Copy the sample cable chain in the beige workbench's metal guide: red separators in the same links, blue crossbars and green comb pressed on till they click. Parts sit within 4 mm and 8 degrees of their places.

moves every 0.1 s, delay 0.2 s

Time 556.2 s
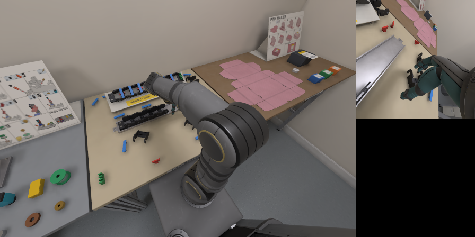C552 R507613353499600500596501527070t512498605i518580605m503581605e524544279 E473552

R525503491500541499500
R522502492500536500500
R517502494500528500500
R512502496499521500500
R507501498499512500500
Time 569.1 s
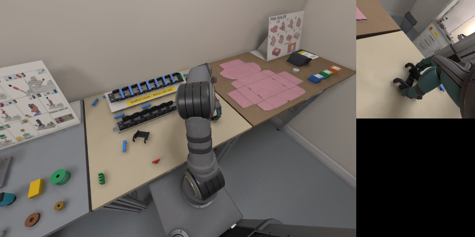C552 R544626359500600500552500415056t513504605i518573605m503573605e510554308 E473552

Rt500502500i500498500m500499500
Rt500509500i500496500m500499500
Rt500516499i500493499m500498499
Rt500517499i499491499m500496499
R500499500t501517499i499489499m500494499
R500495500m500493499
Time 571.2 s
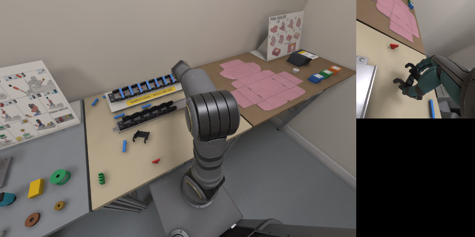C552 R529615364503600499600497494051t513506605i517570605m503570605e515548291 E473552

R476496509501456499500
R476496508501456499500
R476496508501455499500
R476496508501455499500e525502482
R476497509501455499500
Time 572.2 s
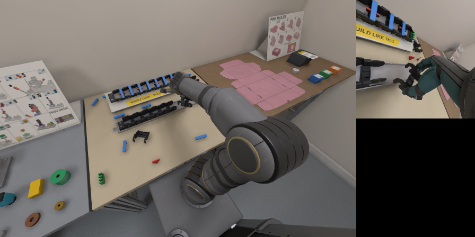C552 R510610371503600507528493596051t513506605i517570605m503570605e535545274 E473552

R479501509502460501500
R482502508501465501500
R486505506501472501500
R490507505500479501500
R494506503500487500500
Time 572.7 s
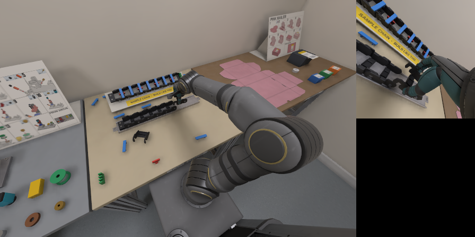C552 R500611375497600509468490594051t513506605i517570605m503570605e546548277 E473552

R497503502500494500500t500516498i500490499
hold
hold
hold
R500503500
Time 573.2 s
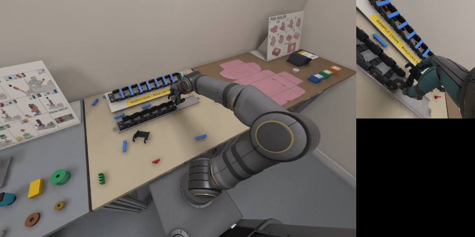C552 R498612375495599509454490588051t513506604i518570605m503570605e552551282 E473552

R501505499
R501506499
R500504500
R499504501
R499504502
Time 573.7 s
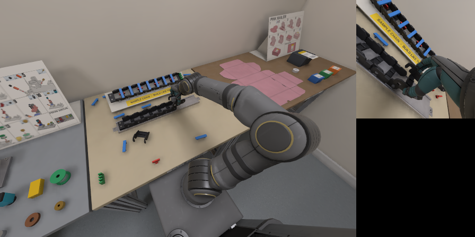C552 R499614375495599509454490588051t513506604i518570605m503570605e552551282 E473552

R499505503497500499500
R499506503495500497500
R499509503493500496500
R499511503493500496500
R499513502
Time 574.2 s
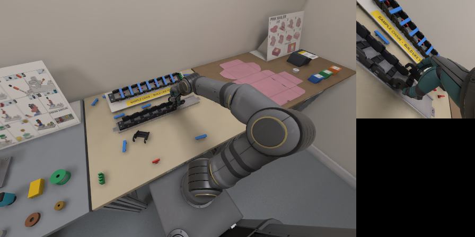C552 R498616376497600505454494589051t513506604i518570605m503570605e550550284 E473552

R500512501
R500511500
R500509500
R500506501
R500504501
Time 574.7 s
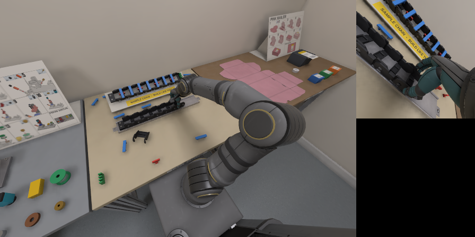C552 R498621376500600500454500589051t513506604i518570605m503570605e547550288 E473552

hold
R500501501499500500500
hold
hold
R500500500
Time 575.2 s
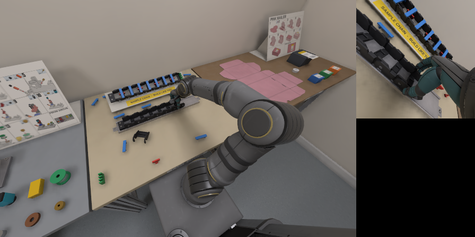C552 R498623376500600500454500589051t513506604i518569605m503570605e547550289 E473552

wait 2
Rt500513500i500492500m500496500
Rt500504500i500497500m500499500
Rt500499500i500501500m500501500
Rt500499500i500501500m500501500
Rt500498500i500502500m500502500
Rt500498500i500502500m500502500
Rt500495500i500507500m500506500
Rt500497500i500506500
Ri500504500
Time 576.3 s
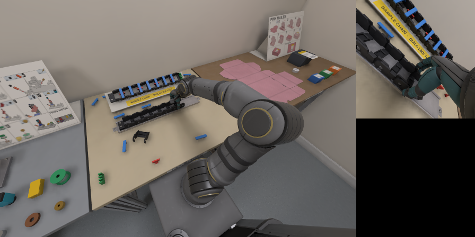C552 R498623376500600499454501589056t512503604i518572605m503572605e547550289 E473552

hold
R500499501
R500494501
R500490501
R500487500
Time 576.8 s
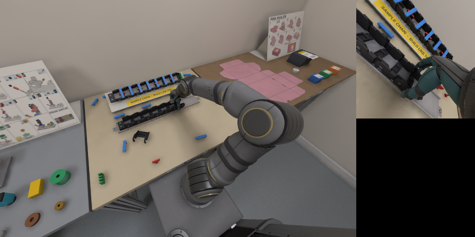C552 R498623376500600499454501589064t512501604i518578605m503578605e547550289 E473552

R500486502t500498500i500502500m500502500
R504483509501500499500t500497500i500503500m500503500
R508479519501500498500e502503509
R515476533502501497500e501504518
R520475544502501496500e500507527
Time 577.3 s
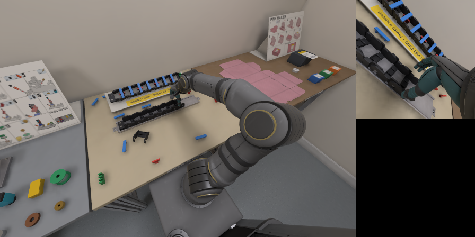C552 R499616378500600500454500589069t512498604i518580605m503580605e548550288 E473552

R524474554503502495500e500510536
R526474559503502494500e500515542
R527475562503502494500
R528478563503502494500
R529482563504502494500
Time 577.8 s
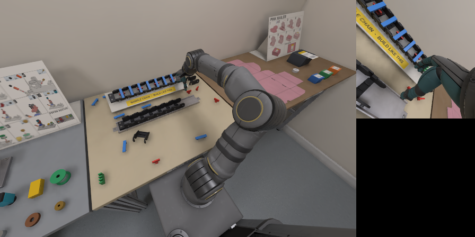C552 R506605398507600503455501589070t512498604i518580605m503580605e547554300 E473552

R528491562504502494500
R526514557504502494500
R522537550503501494500
R518545539503501495500
R513539529
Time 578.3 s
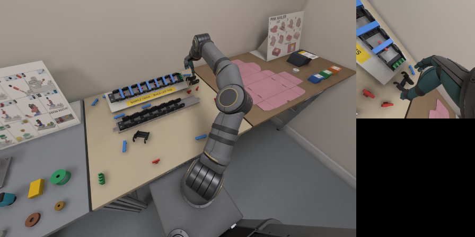C551 R518602421515599506458501591070t512498604i518580605m503580605e543567319 E473552

R508523518502501498500
R504511509
hold
hold
hold
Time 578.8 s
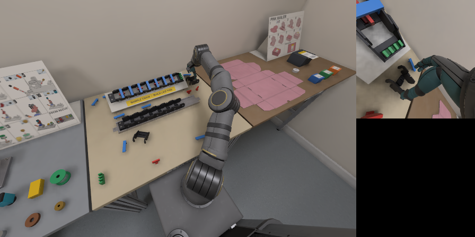C551 R523615431519598508459501591070t512498604i518580605m503580605e540577328 E473552

hold
hold
R499499500
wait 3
R500508499
R500516499
R501521500
R501520500t500504500i500497500m500497500
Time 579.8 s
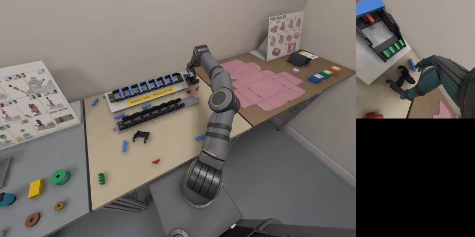C551 R523616431519598508459500591070t512498604i518580605m503580605e541577328 E473552

R500516500t500506500i500495500m500495500
R500512500i500495500
Rt500505500i500495500m500495500
R500503500t500505500i500495500m500495500
Rt500506500i500495500m500495500
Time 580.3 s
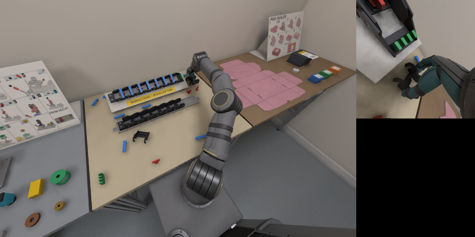C551 R523623431519598508459500591060t513503604i518576605m503576605e543578328 E473552

Rt500505500i500495500m500495500
R500500500t500501500i500499500m501500500
Rt500507500i500496500m500498500
Rt501514500i500492500m500497500
Rt501517499i500490500m500495500
hold
R500499500i500489499m500494499
R500495500
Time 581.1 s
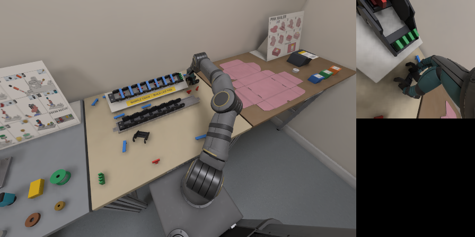C551 R523624431519598508459500591051t513508605i518571606m503572606e543579328 E473552

R500489500
R500480500t501516498
R500473500
R499469500
R499467499
R498461492
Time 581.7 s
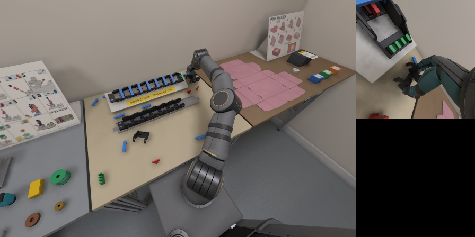C551 R523618431519598508459500591051t513507605i518571605m503571605e542578328 E473552

R495455483501499500500
R491458470502499501500
R488468459502499501500
R486486450502499501500e516457448
R485502445502498501500
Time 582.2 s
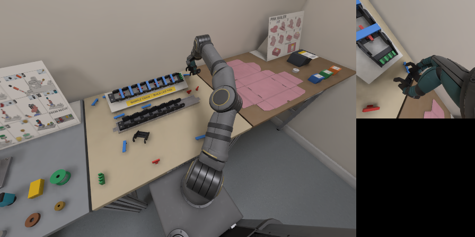C551 R521601426518598510458499591051t513507604i518571605m503571605e541571324 E473552

R484513442502498502500
R484518441502498502500
R484521441502499502500
R484523442501499502500
R485524447501499501500
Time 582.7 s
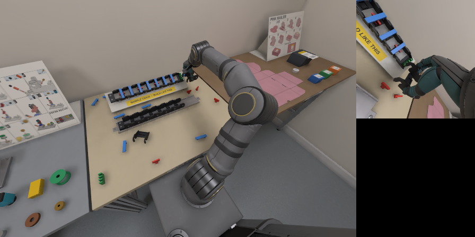C551 R515600403516597515456493590051t513507604i518571605m503571605e545554300 E473552

R487522454501499501500
R490519464
R492516473500499501500
R495510484500499501500
hold
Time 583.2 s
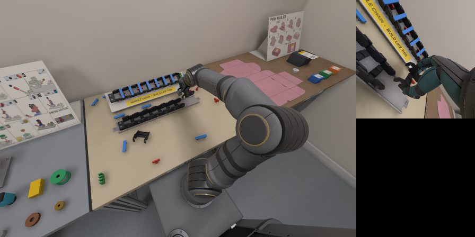C552 R509610385515597518455490589051t513507604i518571605m503571605e542548283 E473552

hold
hold
hold
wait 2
R500501501
hold
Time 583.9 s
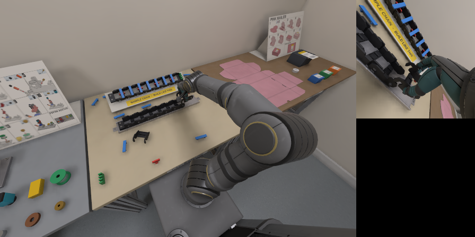C552 R508612381514597519454490588051t513507604i518571605m503571605e543548280 E473552

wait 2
R501502500
R501503500
R501504500
R500504501
R499504501
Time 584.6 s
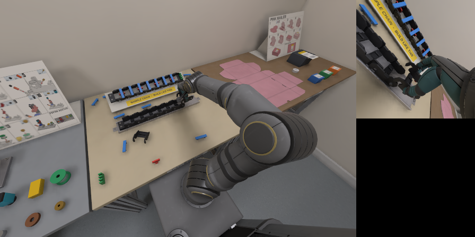C552 R508613380514597519454490588051t513507604i518571605m503571605e543548280 E473552

R499504502
R499505503497500498500
R499506503495500497500
R499509503493500496500
R499512502493500496500
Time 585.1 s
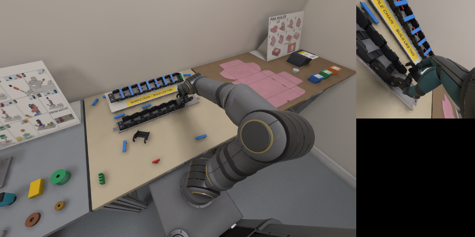C552 R508615381514597518454491588051t513507604i518571605m503571605e542548281 E473552

R499513502
R500512501
R500510501
R500509501
R499506501
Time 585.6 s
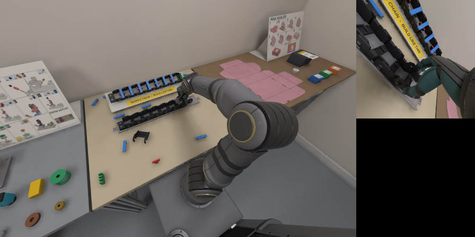C551 R507620378519598510454500589051t513507604i518571605m503571605e537546282 E473552

R499504500499500500500
hold
hold
R500500501
hold
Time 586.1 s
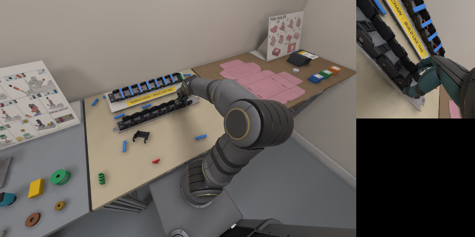C552 R507623381519598509454500589051t513507604i518571605m503571605e536547286 E473552

hold
Rt501512499i499493499m500496499
Rt500504500i500498500m500499500
Rt500499500i500501500m500501500
Rt500499500i500501500m500501500
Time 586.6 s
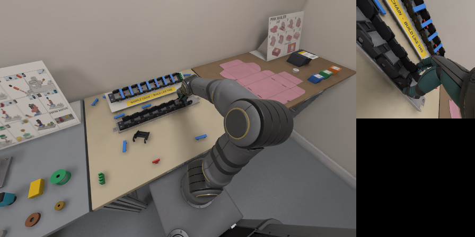C552 R507623381519598509454500589051t513507604i518571605m503571605e536547286 E473552

Rt500498500i500502500m500502500
Rt500498500i500502500m500503500
Rt500495500i500505500m500505500
Rt500496500
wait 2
R500499500
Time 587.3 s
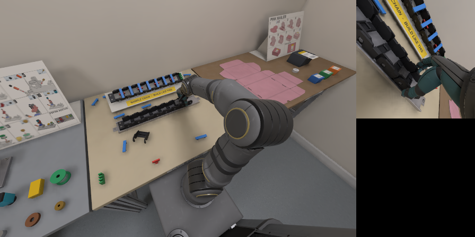C552 R507623381519598509454501589062t513502604i518577605m503577605e536547286 E473552

R500495500
R500490501
R501487501
R499486499t500498500i500503500m500502500
R494485493500497501500t500497500m500503500
R486484485499493502500
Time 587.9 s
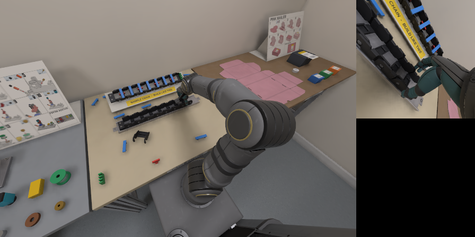C552 R507620381519598509454500589064t513501604i518577605m503578605e537547286 E473552

R477486474498487502500
R469490465498483503500e533512489
R463494457497479504500e535515492
R459496453497477504500e534516496
R456497451496476504500
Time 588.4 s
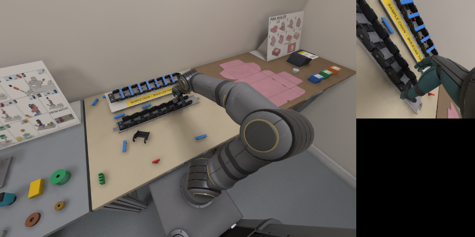C552 R500614374515598510443500582070t513498604i518580605m503580605e546549281 E473552

R455499450495475504500
R454500449494475504500
R454501449494475504500
R454503449494475503500
R455504450494475503500e503506526
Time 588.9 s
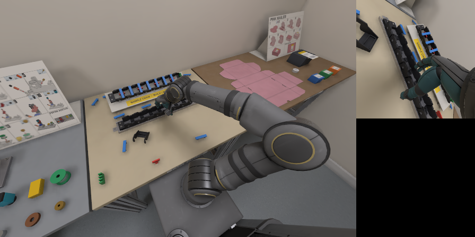C552 R482613353506599509418500557070t513498604i518580605m503580605e557555281 E473552

R458504454494477502500e498504527
R464504460495480502500
R471504468496484501500
R478503476497488501500
R487502486498492501500
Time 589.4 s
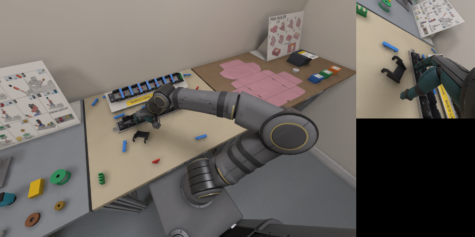C552 R463614332501600503403500526070t513498604i518580605m503580605e558557291 E473552

hold
hold
hold
hold
R500509501
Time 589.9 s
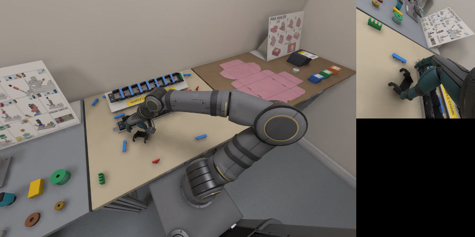C552 R459615325500600500401500515070t513498604i518580605m503580605e557556294 E473552

R500517501
R500522500
R500521500t500503500i500497500m500497500
R500516500t500505500i500494500m500495500
R500511501t500505500m500495500
R500506501t500505500i500494500m500495500
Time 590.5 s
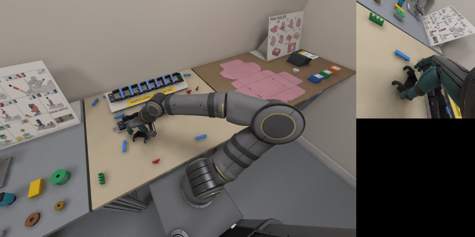C552 R459621325500600500401500515069t513498604i518580605m503580605e556556295 E473552

Rt500505500i500494500m500495500
R500501500t500505500i500494500m500495500
Rt500505500i500494500m500495500
Rt500499500i499500500m500495500
R500500501t500504500i500498500m500499500
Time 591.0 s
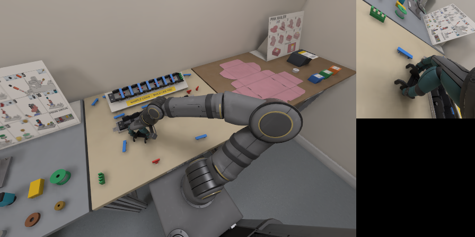C552 R459624325500600500401500515053t513505604i518571605m503572605e555555295 E473552

Rt500511500i500494500m500499500
Rt501517499i500490499m500497499
Rt501517499
Rt501517499i500489499m500494499
R500495500
R500490500
R500487501
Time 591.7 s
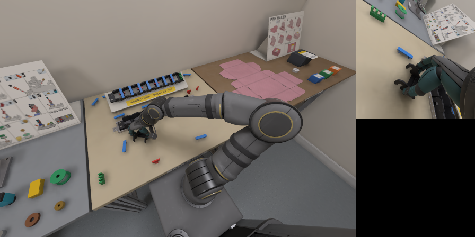C552 R459624325500600500401500515051t513506605i518570605m503571605e555555295 E473552

R501487502499501500500
R508484509499504500500
R517481517500508501500e515507492
R529479529500513501500
R539479539501517502500
